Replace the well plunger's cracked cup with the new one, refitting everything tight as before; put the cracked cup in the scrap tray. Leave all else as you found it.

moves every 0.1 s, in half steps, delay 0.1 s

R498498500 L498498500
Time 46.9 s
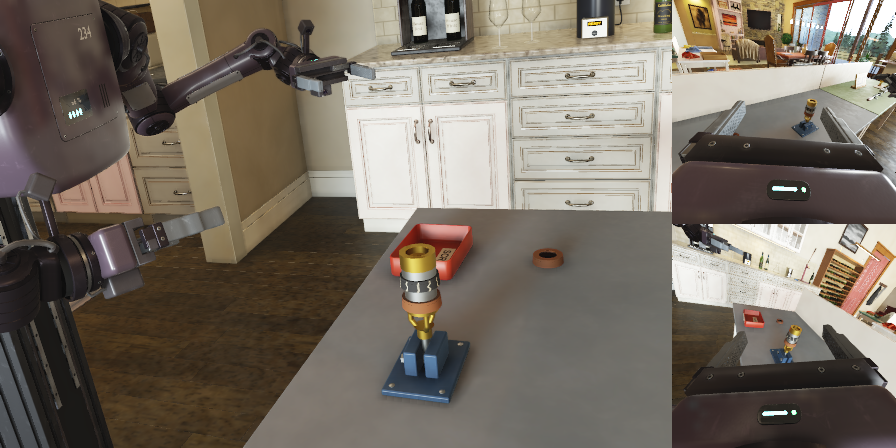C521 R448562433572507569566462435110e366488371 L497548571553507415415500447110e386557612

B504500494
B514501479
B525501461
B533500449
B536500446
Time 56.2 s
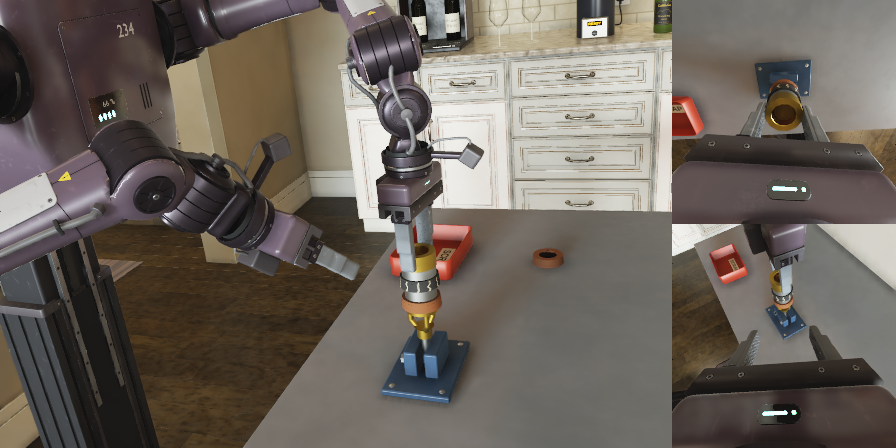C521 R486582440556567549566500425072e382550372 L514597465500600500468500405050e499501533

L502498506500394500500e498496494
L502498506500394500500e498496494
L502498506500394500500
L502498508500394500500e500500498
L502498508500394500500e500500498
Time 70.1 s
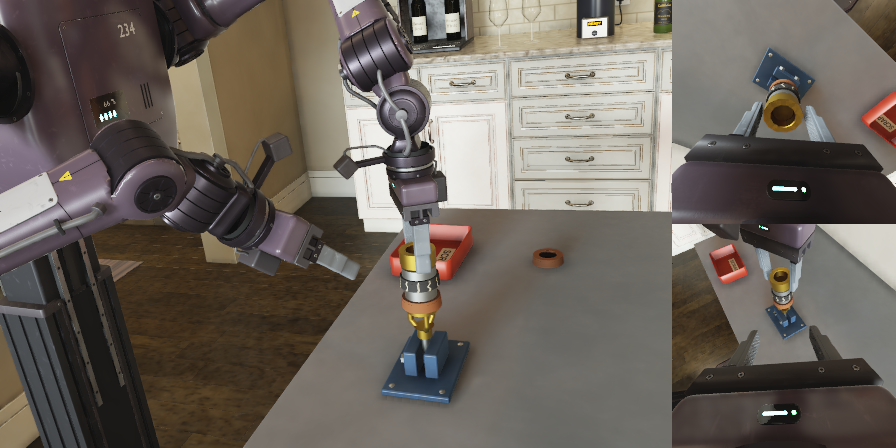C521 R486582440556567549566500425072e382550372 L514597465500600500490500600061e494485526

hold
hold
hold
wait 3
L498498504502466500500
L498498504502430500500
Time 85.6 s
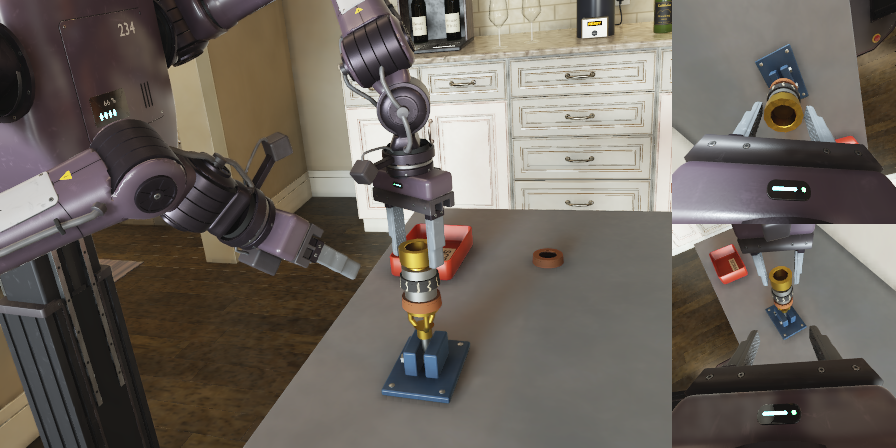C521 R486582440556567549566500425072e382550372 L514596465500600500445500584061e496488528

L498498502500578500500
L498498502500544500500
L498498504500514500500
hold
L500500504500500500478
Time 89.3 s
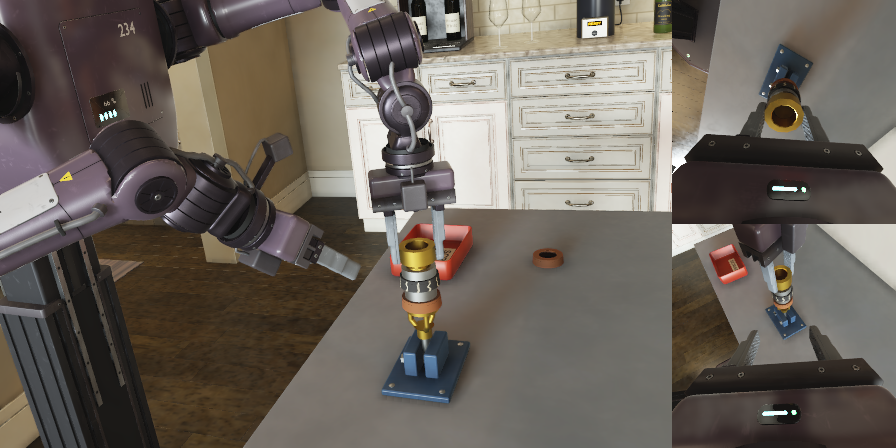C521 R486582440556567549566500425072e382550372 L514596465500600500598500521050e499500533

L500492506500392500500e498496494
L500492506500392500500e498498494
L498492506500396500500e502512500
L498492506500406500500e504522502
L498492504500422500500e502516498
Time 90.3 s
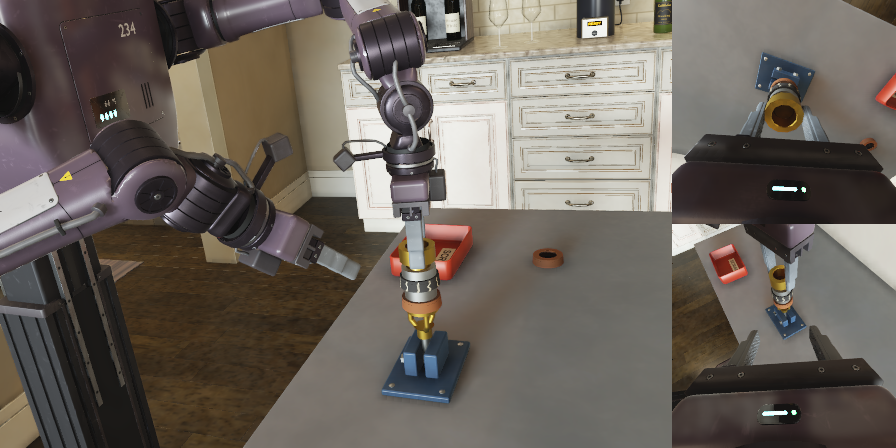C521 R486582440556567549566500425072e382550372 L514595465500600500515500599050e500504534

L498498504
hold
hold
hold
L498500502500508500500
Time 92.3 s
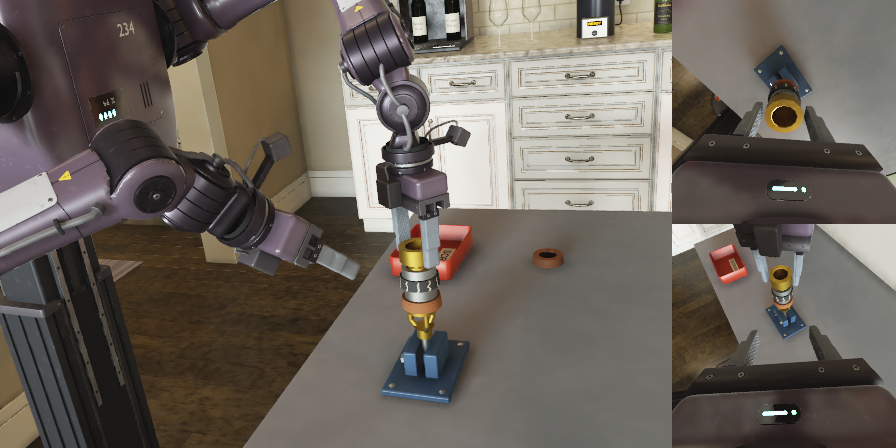C521 R486582440556567549566500425072e382550372 L514595465500600500525500403061e496489529

L498498504500608500500
L498500502500608500500e500502498
L500498502500608500500e502506498
L498500504500608500500e502506498
L500498502498608500500e502504500
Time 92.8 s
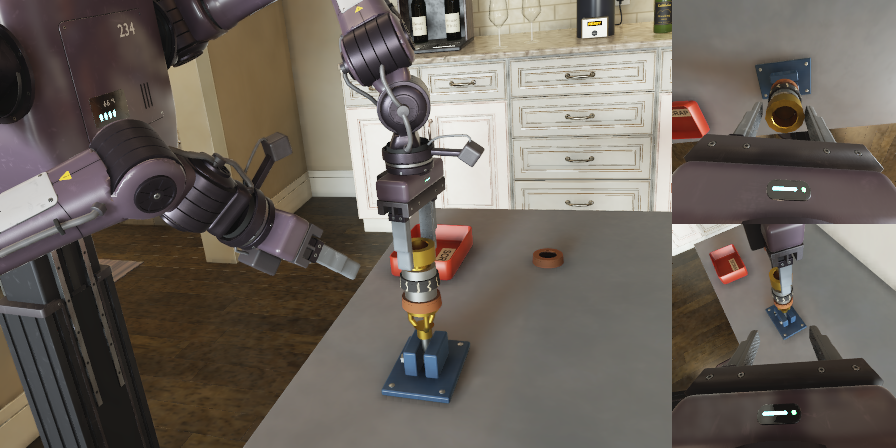C521 R486582440556567549566500425072e382550372 L514595465500600500436500423061e496489529

L498498502498608500500e502506498
L498498504500608500500
L498498504500608500500e498500492
L498498502500608500500e504512500
L498500502500608500500
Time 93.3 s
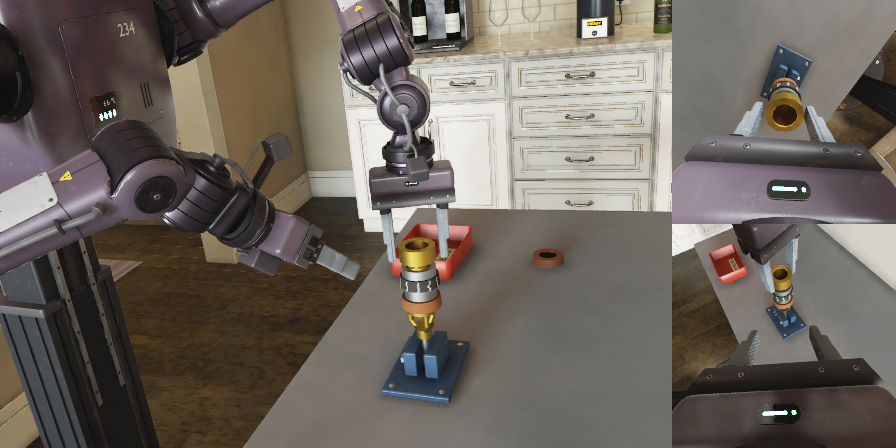C521 R486582440556567549566500425072e382550372 L514595465500600500403500526061e496489529

L500498502500608500500e500502496
L500498502500608500500
L498500504500606500500
L498498502498596500500
L498498502500578500500
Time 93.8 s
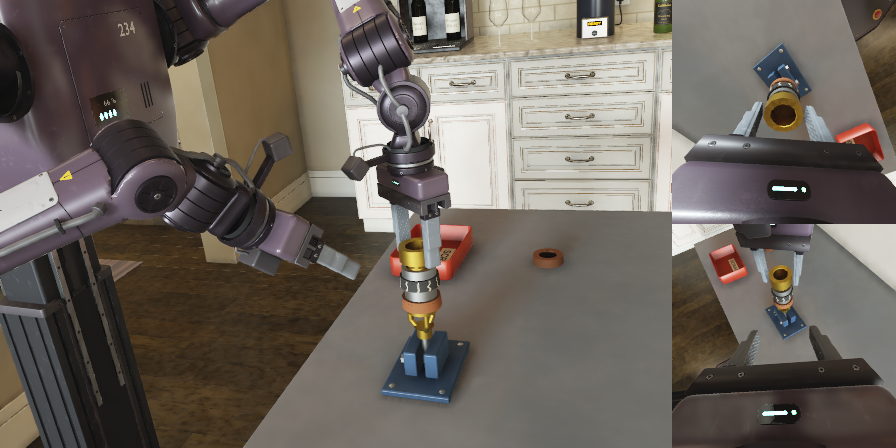C521 R486582440556567549566500425072e382550372 L514595465500600500470500595061e494485527

L500498502500544500500
L498498502500514500500
hold
L500500504500500500478
hold
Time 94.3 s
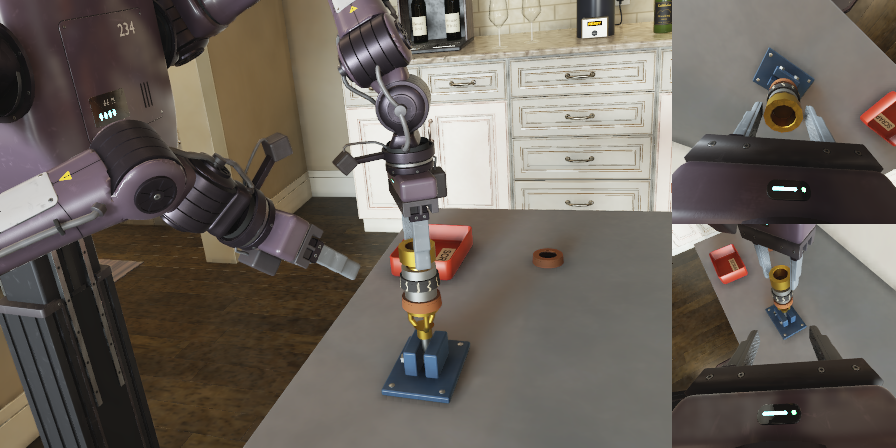C521 R486582440556567549566500425072e382550372 L514595465500600500490500600061e493484526

hold
L498498502
hold
hold
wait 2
L498498504500466500500
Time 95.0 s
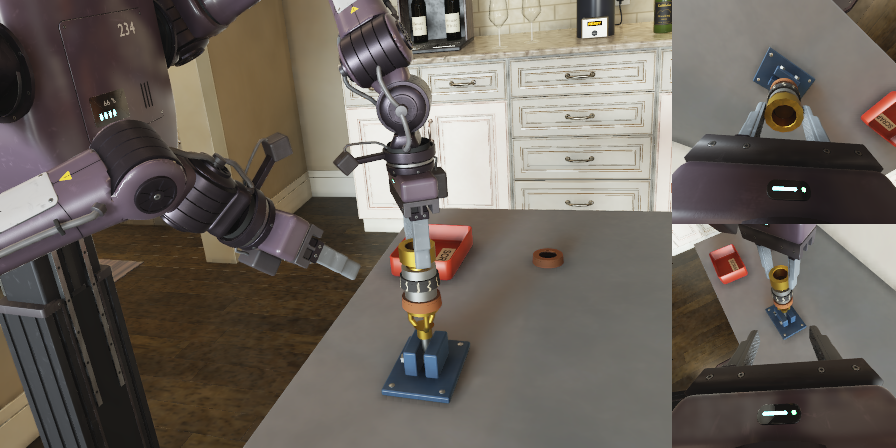C521 R486582440556567549566500425072e382550372 L514595465500600500490500600051e493484526

L500496504500430500500
L500496504500410500500
L500496504500398500500
L500494502500392500500
L500494502500392500500
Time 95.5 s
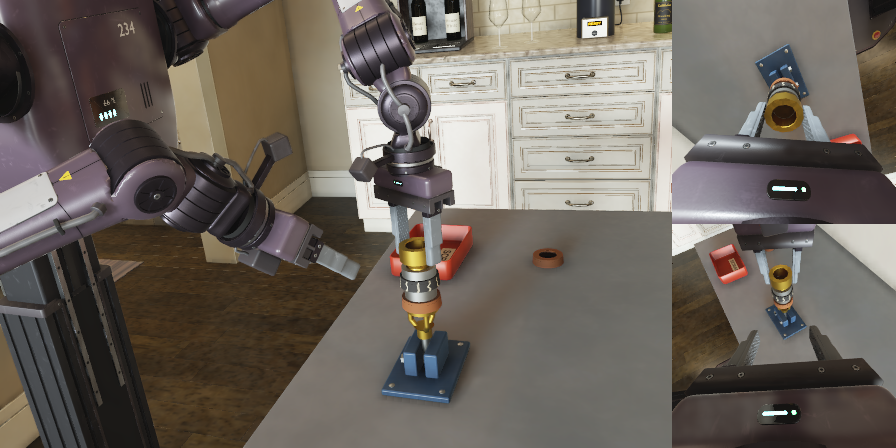C521 R486582440556567549566500425072e382550372 L514595465500600500424500565051e497490530

L500496504500392500500
L498496504500392498500
L498496502500394498500
L498496502498394500500
L498498502498392500500
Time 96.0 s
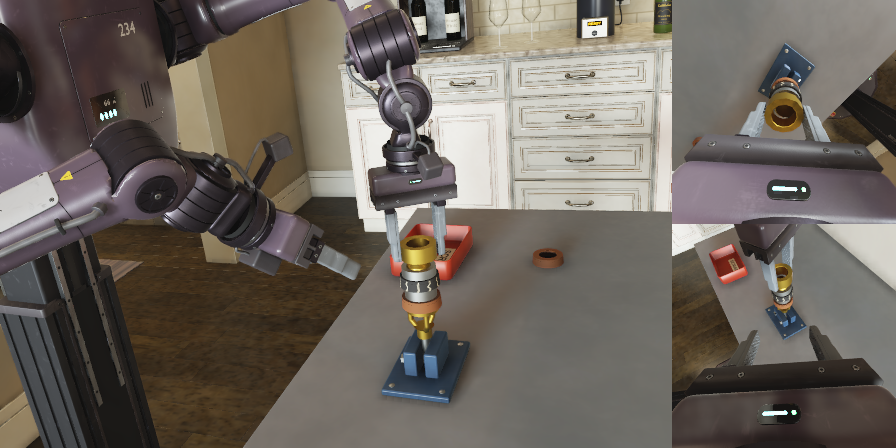C521 R486582440556567549566500425072e382550372 L515595465500600500405500468051e499498533

L498498502500392500500e500506494
L496498504500392500500
L496496502500392500500e500502498
L498498502500392500500e498498492
L498496502500392500500e498496492
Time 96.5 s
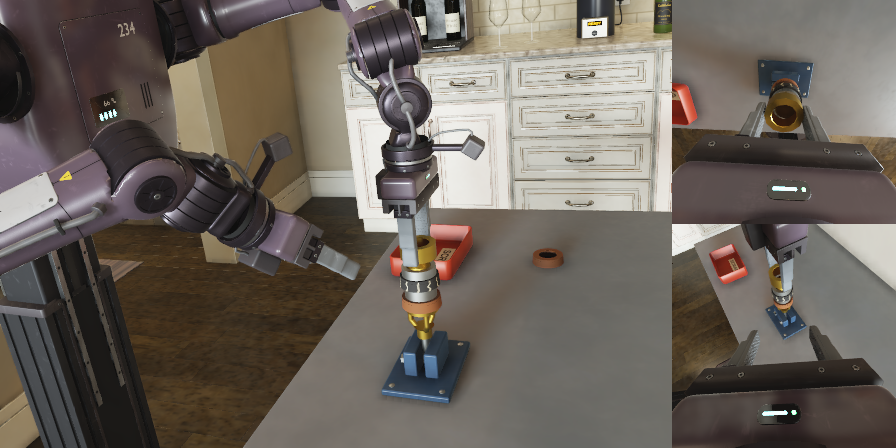C521 R486582440556567549566500425072e382550372 L514595466500600500480500402051e499500534

L498496502500392500500e500504494
L498496502500392500500e500502496
L498498502500392500500e500502496
L498496502500392500500e498496492
L498496502500392500500e498498492
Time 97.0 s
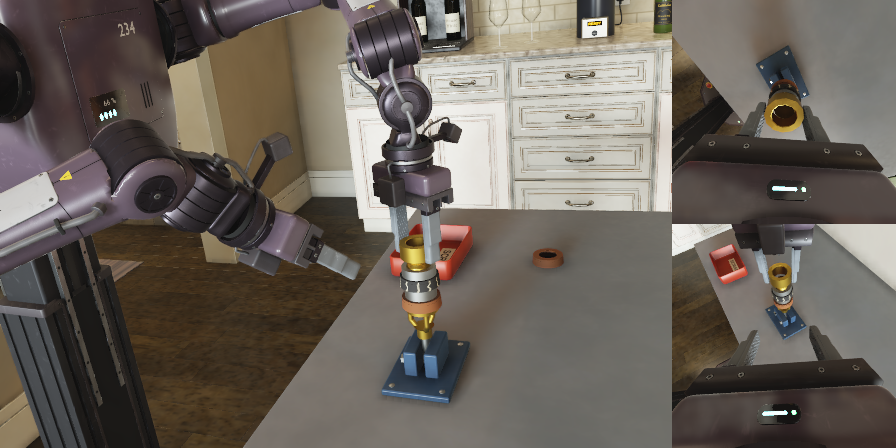C521 R486582440556567549566500425072e382550372 L514595466500600500575500434051e499499533

L498496500500394500500e498496494
L498498502500392500500
L498498502500392500500e500502496
L498498502500392500500e500502498
L498496502500392500500e498496494
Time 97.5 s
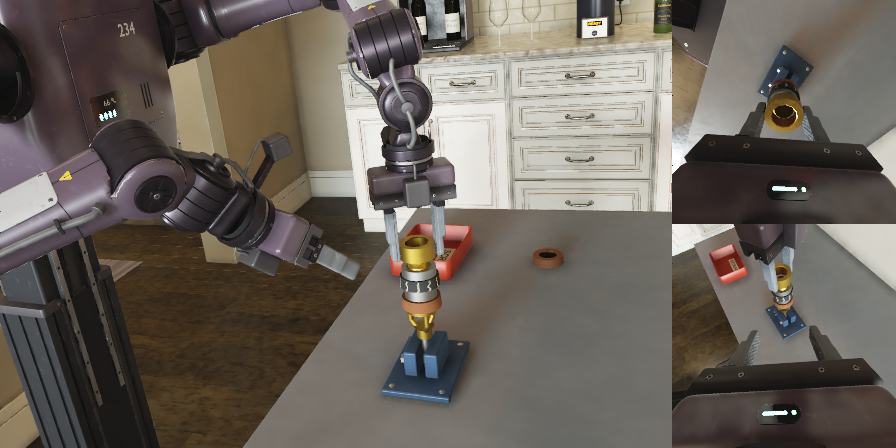C521 R486582440556567549566500425072e382550372 L514594465500600500595500531051e499500533

L500498502500392500500
L500496502500394500500e502514498
L498498504500404500500
L498496502500422500500
L498496502498456500500
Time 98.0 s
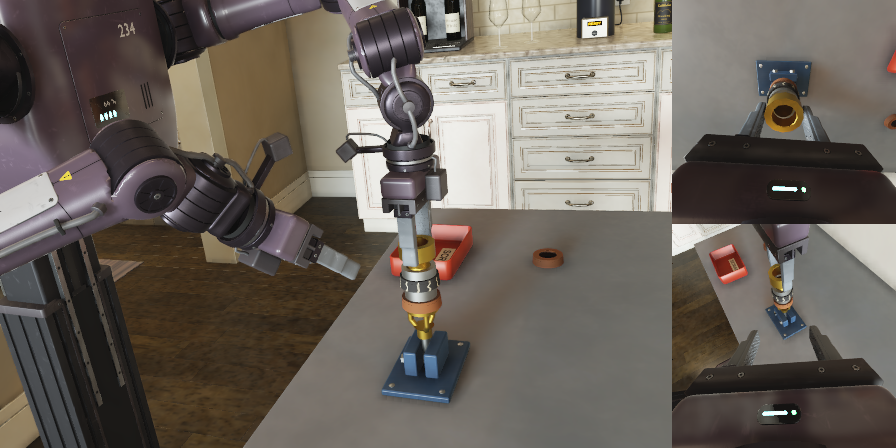C521 R486582440556567549566500425072e382550372 L514594465500600500528500596051e500503534

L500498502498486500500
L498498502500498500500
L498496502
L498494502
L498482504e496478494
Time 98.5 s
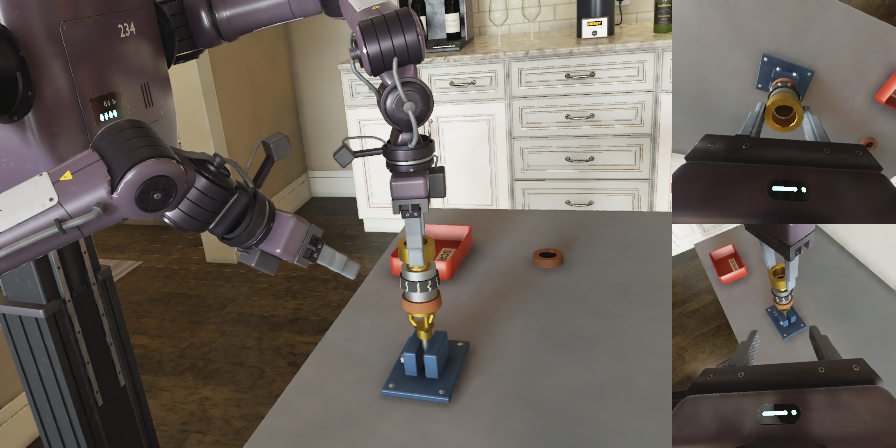C521 R486582440556567549566500425072e382550372 L514594465500600500516500599051e500503534

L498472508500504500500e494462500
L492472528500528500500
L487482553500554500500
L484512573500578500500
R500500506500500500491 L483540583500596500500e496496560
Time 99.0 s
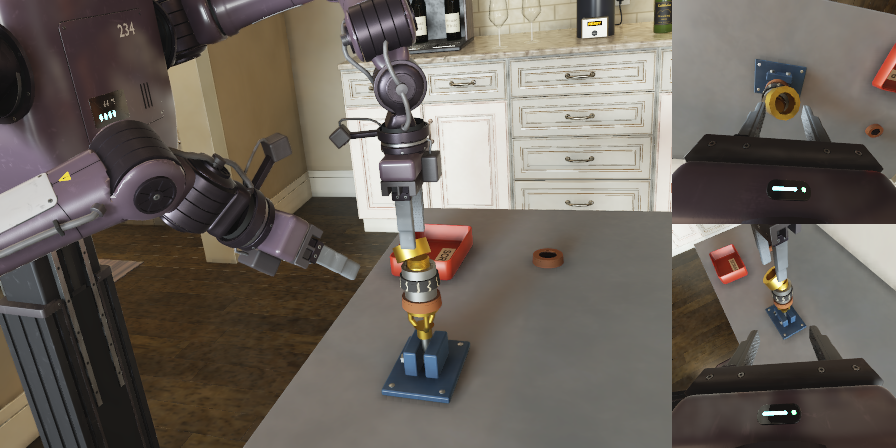C521 R486582440556567549566500425072e382550372 L513589471500600500537500593052e499497540

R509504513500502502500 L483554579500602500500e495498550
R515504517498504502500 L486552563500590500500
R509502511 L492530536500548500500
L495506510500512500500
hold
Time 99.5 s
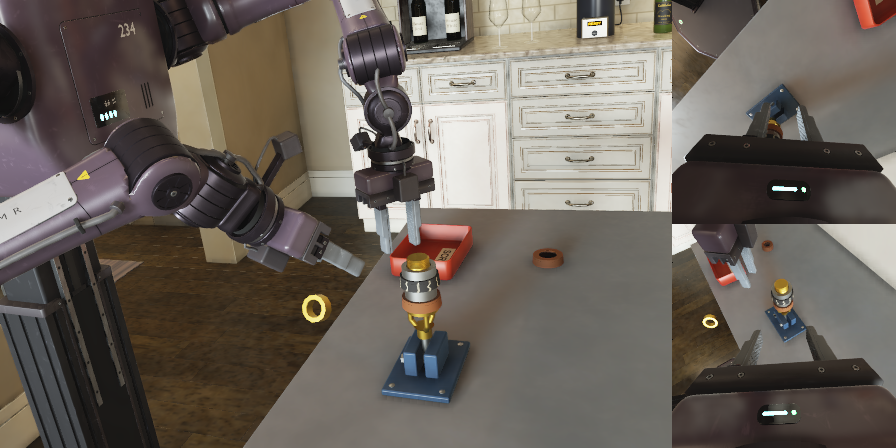C521 R488583442556568548565500424063e386552373 L510601488500600500591500540039e498497553

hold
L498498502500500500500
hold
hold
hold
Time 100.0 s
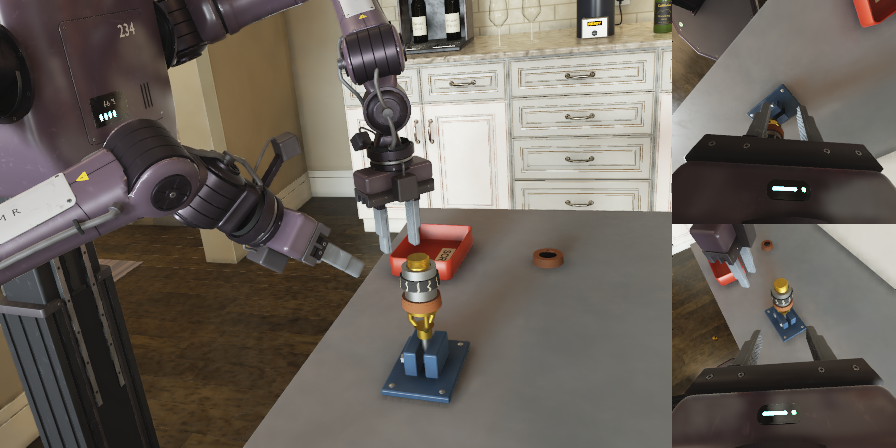C521 R488583442556568548565500424063e386552373 L510601488500600500592500540039e498497553

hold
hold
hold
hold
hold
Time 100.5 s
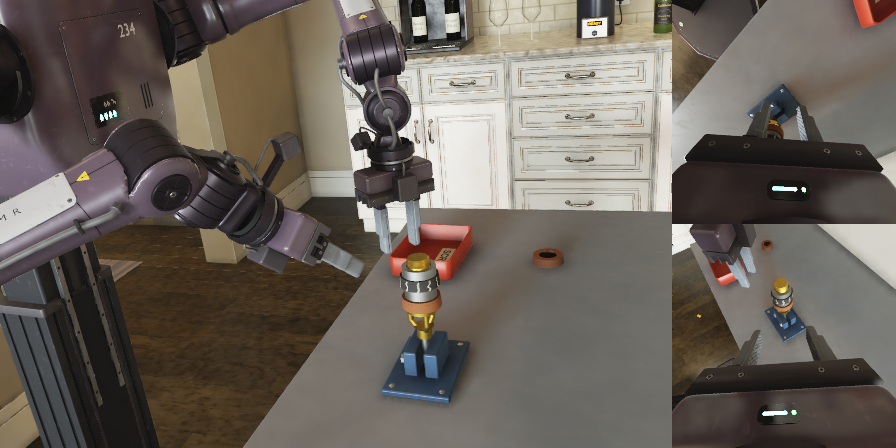C521 R488583442556568548565500424063e386552373 L510601488500600500591500540039e498497553

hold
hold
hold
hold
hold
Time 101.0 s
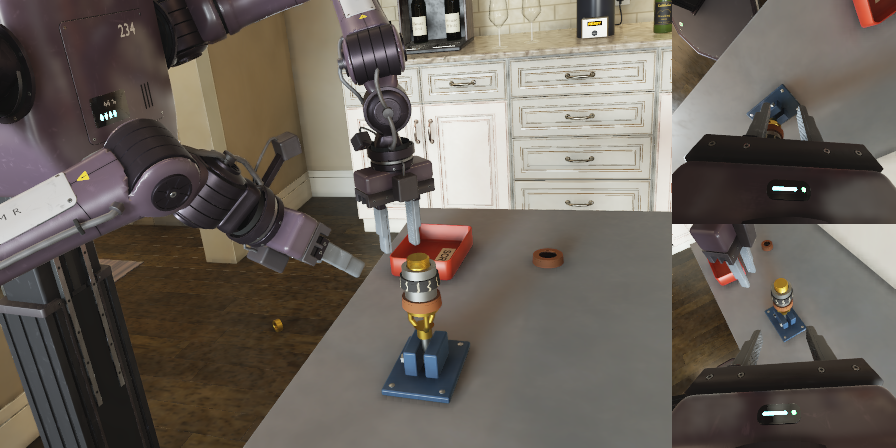C521 R488583442556568548565500424063e386552373 L510601488500600500591500540039e498497553

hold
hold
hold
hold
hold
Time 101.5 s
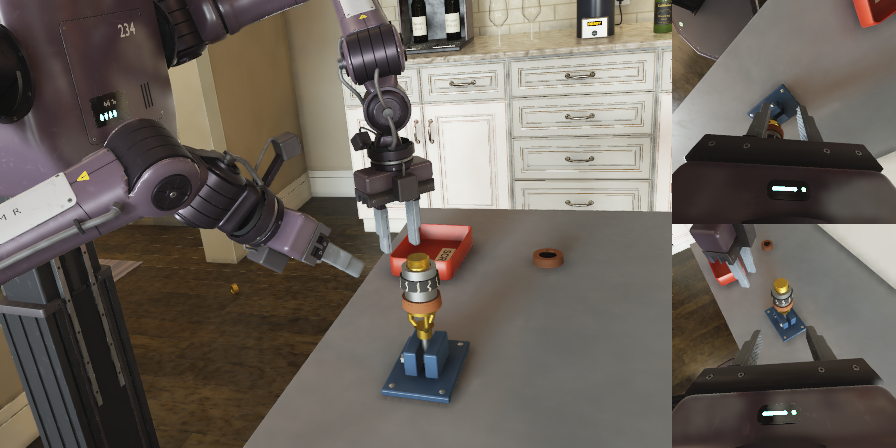C521 R488583442556568548565500424063e386552373 L510601488500600500591500540039e498497553

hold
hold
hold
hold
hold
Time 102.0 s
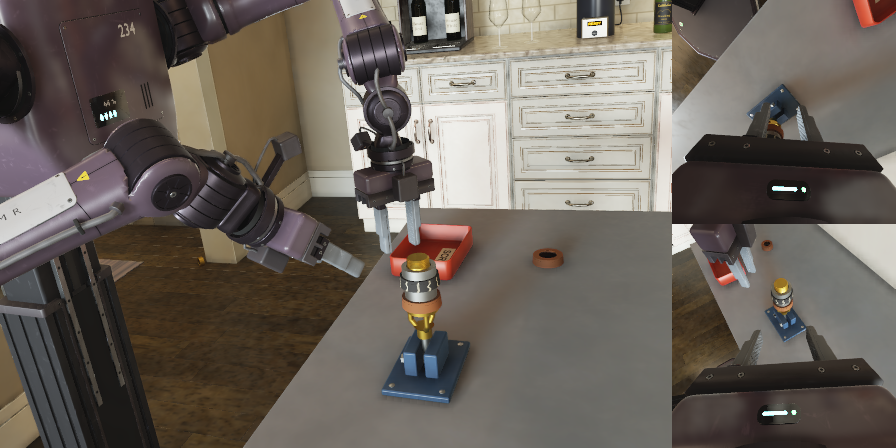C521 R488583442556568548565500424063e386552373 L510601488500600500591500540039e498497553

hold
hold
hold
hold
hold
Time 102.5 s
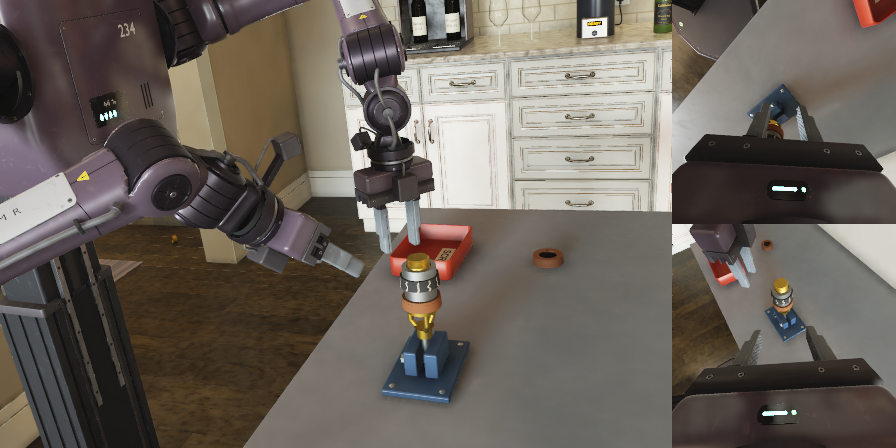C521 R488583442556568548565500424063e386552373 L510601488500600500591500540039e498497553

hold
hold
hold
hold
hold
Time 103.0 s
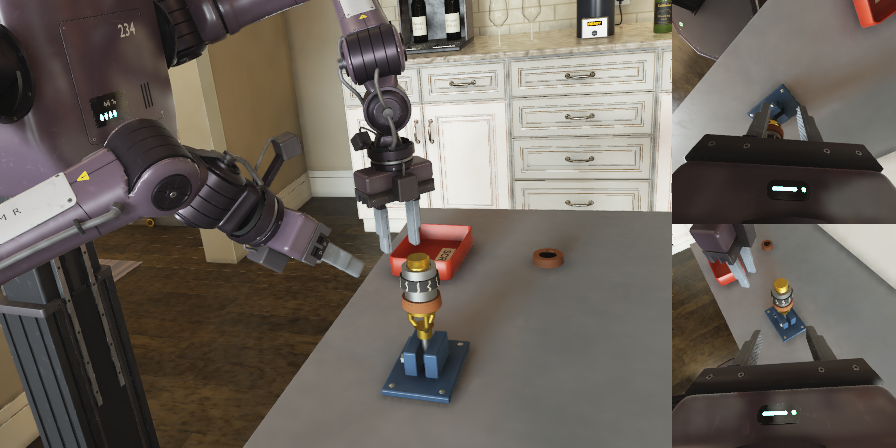C521 R488583442556568548565500424063e386552373 L510601488500600500591500540039e498497553

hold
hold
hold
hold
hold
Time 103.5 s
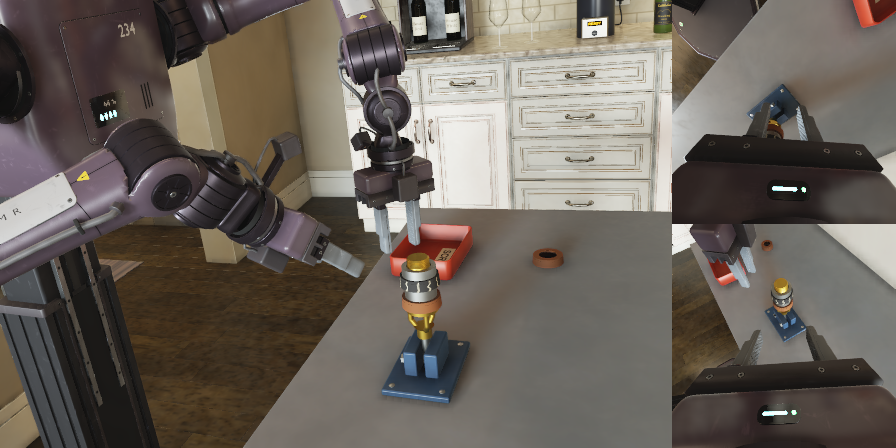C521 R488583442556568548565500424063e386552373 L510601488500600500591500540039e498497553

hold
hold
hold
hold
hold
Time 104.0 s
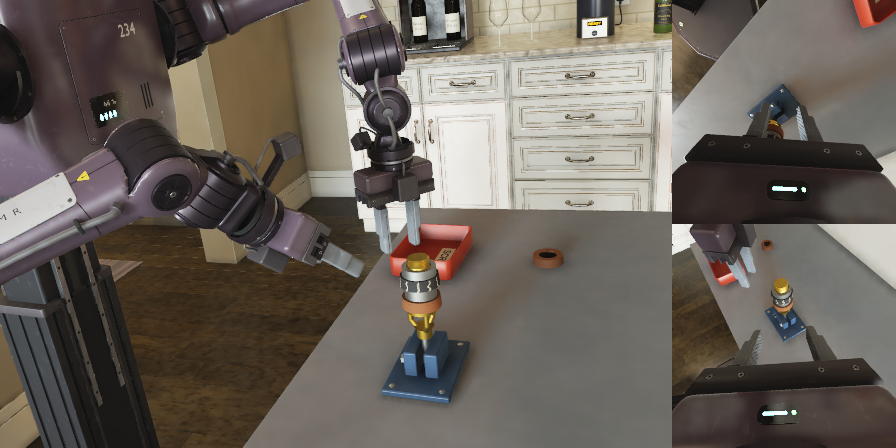C521 R488583442556568548565500424063e386552373 L510601488500600500591500540039e498497553

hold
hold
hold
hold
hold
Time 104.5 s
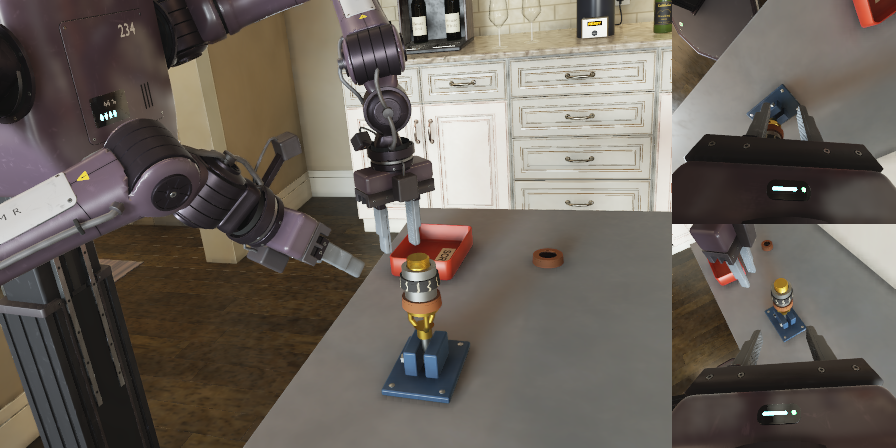C521 R488583442556568548565500424063e386552373 L510601488500600500591500540039e498497553

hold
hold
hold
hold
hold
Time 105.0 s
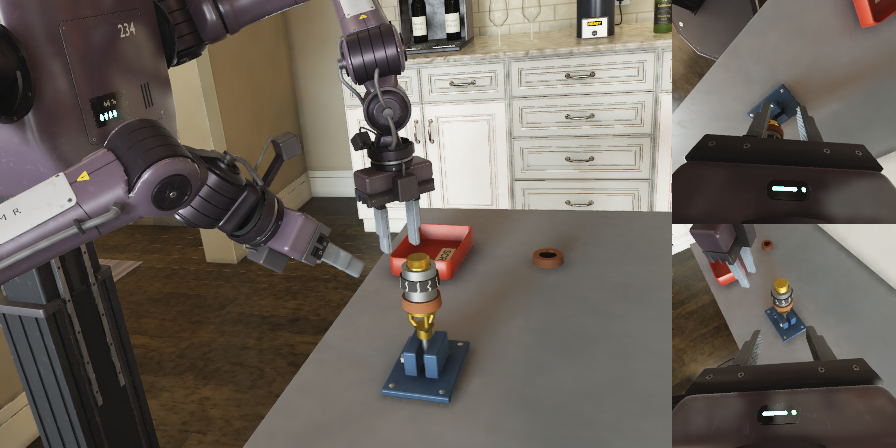C521 R488583442556568548565500424063e386552373 L510601488500600500591500540039e498497553

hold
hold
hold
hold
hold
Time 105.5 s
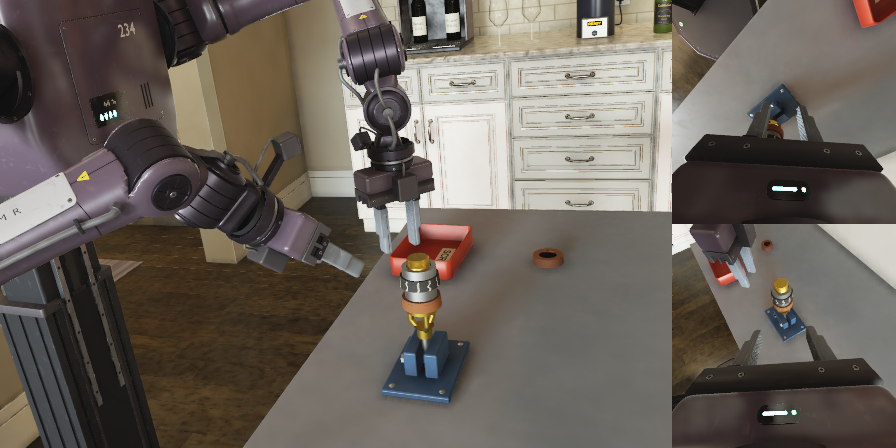C521 R488583442556568548565500424063e386552373 L510601488500600500591500540039e498497553

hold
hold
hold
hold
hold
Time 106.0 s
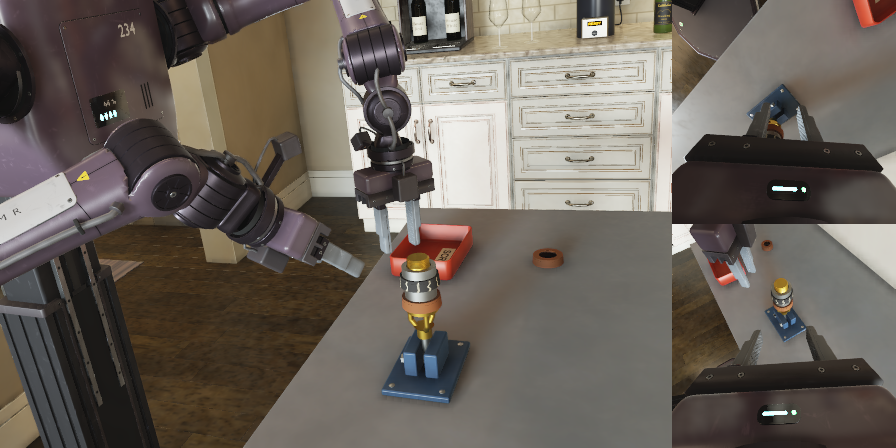C521 R488583442556568548565500424063e386552373 L510601488500600500591500540039e498497553

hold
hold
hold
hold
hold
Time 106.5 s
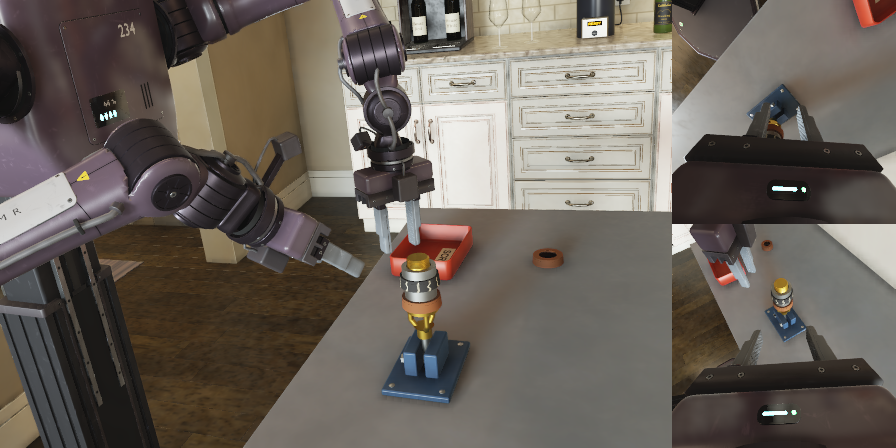C521 R488583442556568548565500424063e386552373 L510601488500600500591500540039e498497553

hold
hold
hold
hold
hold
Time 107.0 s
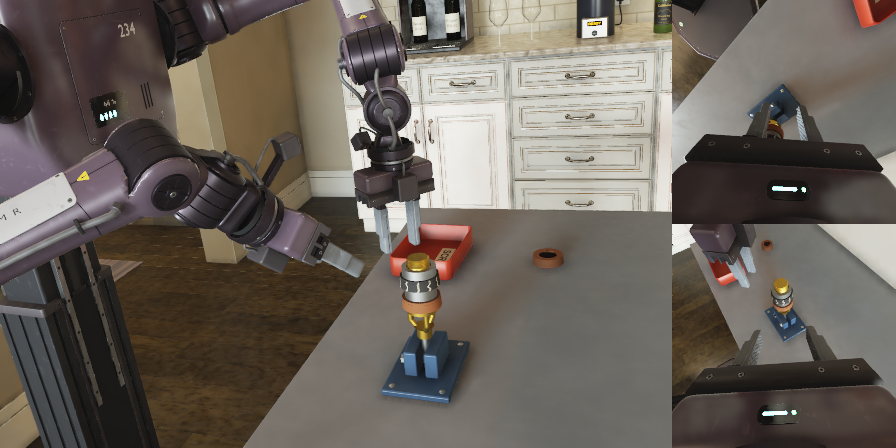C521 R488583442556568548565500424063e386552373 L510601488500600500591500540039e498497553

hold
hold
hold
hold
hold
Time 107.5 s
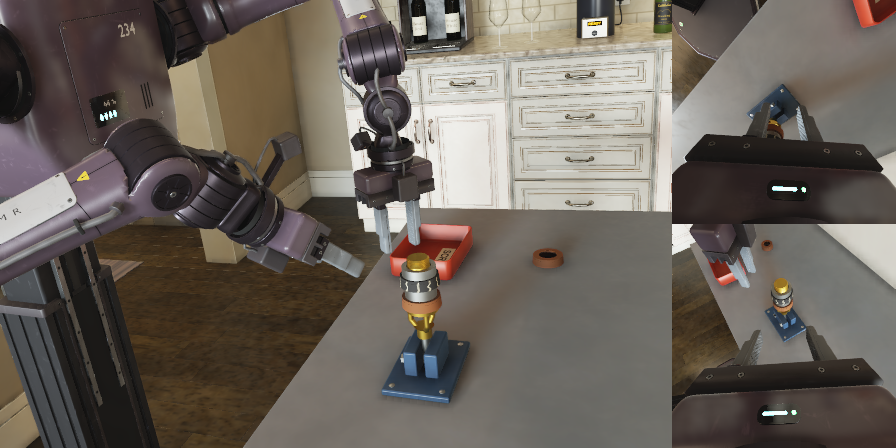C521 R488583442556568548565500424063e386552373 L510601488500600500591500540039e498497553

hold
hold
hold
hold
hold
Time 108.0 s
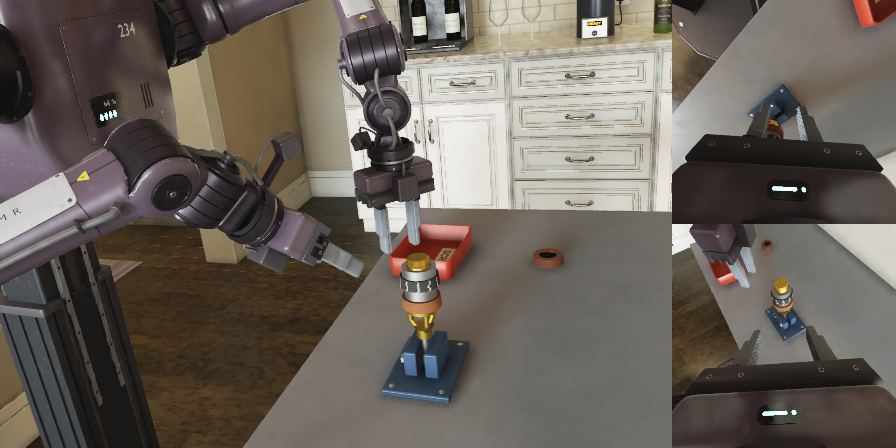C521 R488583442556568548565500424063e386552373 L510601488500600500591500540039e498497553

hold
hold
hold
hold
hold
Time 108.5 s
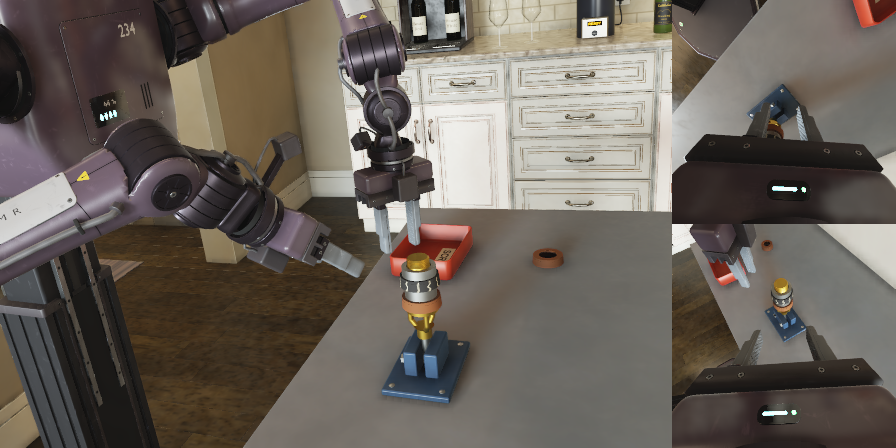C521 R488583442556568548565500424063e386552373 L510601488500600500591500540039e498497553

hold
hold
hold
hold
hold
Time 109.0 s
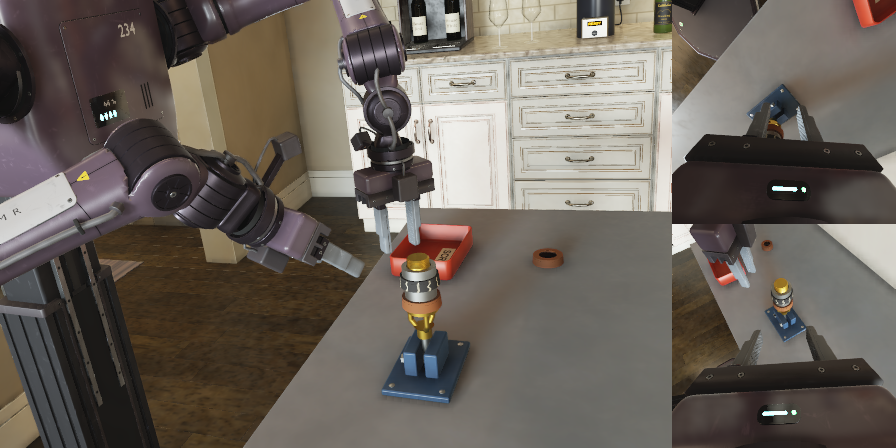C521 R488583442556568548565500424063e386552373 L510601488500600500591500540039e498497553

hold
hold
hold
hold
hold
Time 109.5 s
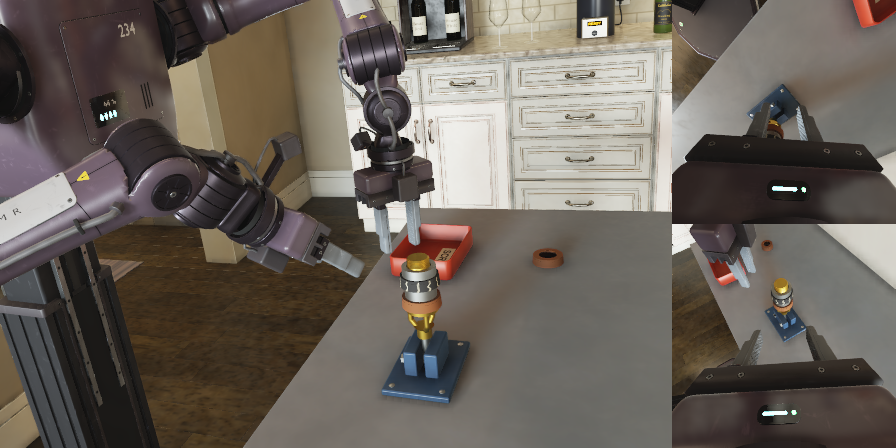C521 R488583442556568548565500424063e386552373 L510601488500600500591500540039e498497553

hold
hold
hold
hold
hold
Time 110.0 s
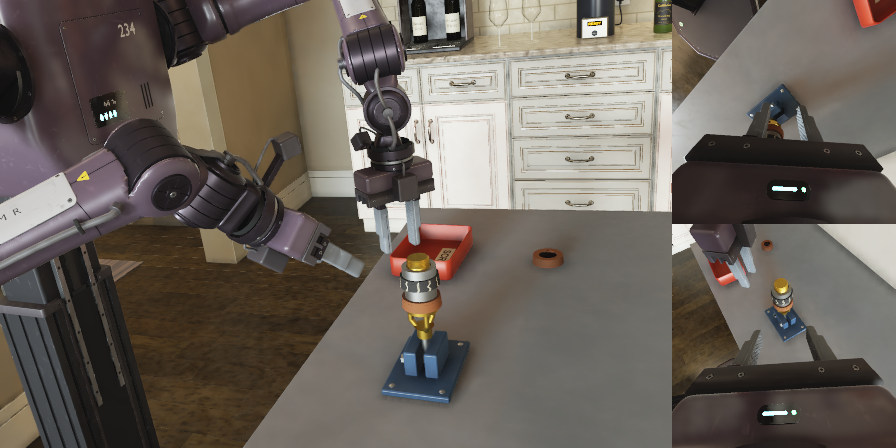C521 R488583442556568548565500424063e386552373 L510601488500600500591500540039e498497553

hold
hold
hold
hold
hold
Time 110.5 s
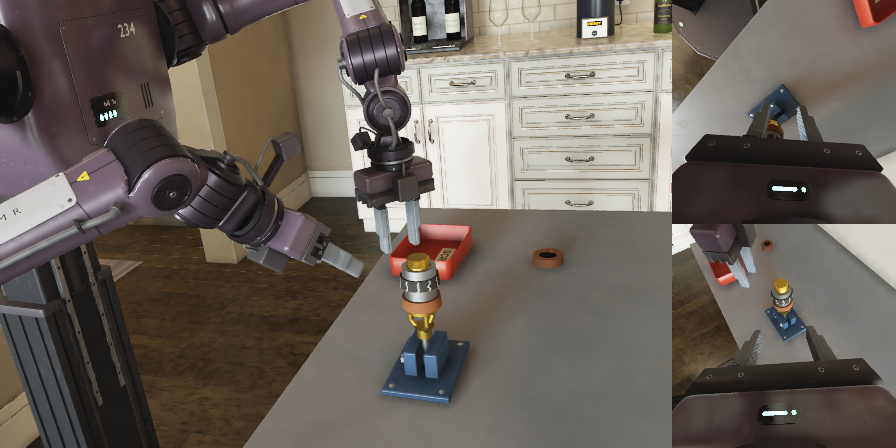C521 R488583442556568548565500424063e386552373 L510601488500600500591500540039e498497553

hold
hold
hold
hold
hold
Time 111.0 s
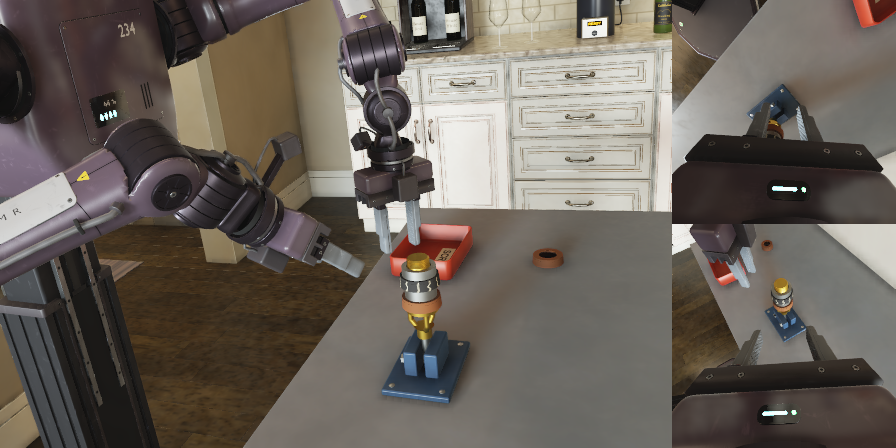C521 R488583442556568548565500424063e386552373 L510601488500600500591500540039e498497553

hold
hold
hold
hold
L494502500494518496531
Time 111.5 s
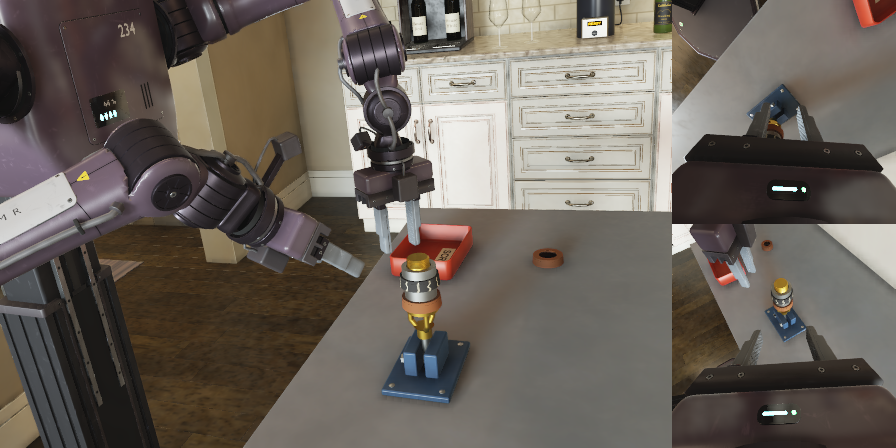C521 R488583442556568548565500424063e386552373 L510601488500600500591500540039e498497553

L490504499489536489500
L488504501485548485500
L486504501483558483500e491518550
L484506499481568477500e487524557
L482508497482576469500e482534565
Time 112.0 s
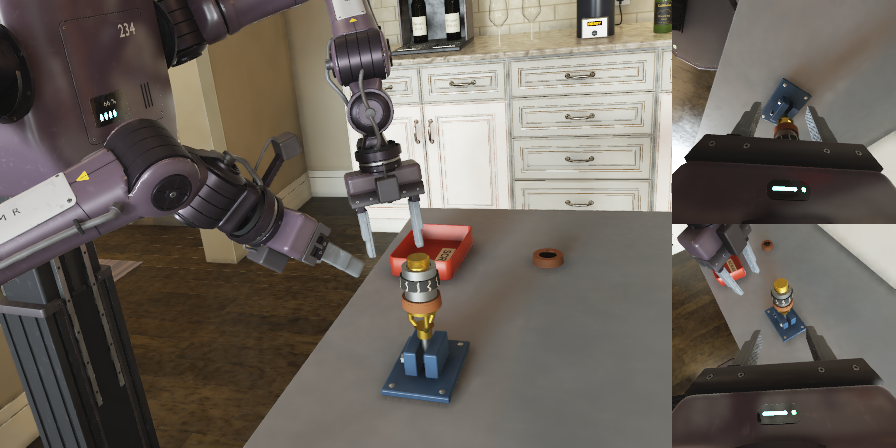C521 R488583442556568548565500424063e386552373 L507602488509599486600491499070e495499565

L480508495484580463500
L482510493486580459500e477536559
L487510487489576455500e477540553
L491512483491574451500
L497510480495572446500
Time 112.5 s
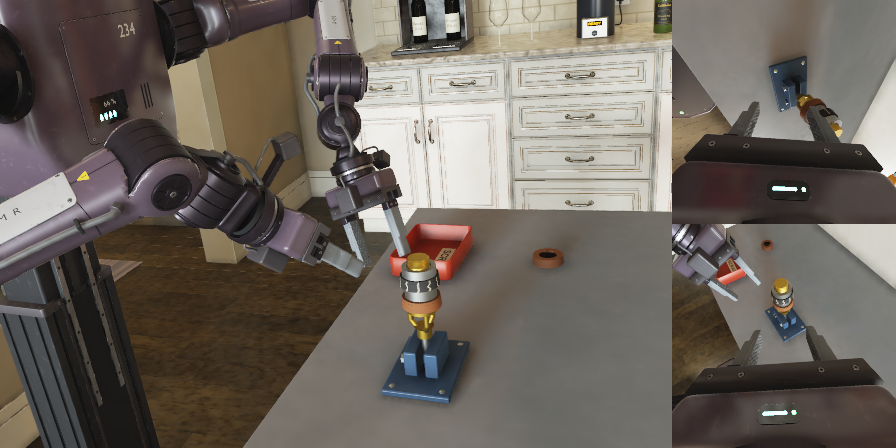C521 R488583442556568548565500424063e386552373 L503605486523590462570457442070e490507579

R500500502 L505508478497570442500
R508502508500502500500 L512506475500568440500
R519508519498504502500 L515504475500564436500
R534514534498506504500 L515500477502558432500e496532502
R549518547498508504500 L515498477504554430500e489550509
